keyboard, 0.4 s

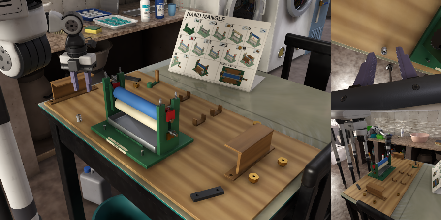R -290 483 1018, 2 100 -1, 98 -2 -20, 36. Base. Camera 609, 0 49 87, 100 0 0

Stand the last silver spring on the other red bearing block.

> a26 f47 s6 q3
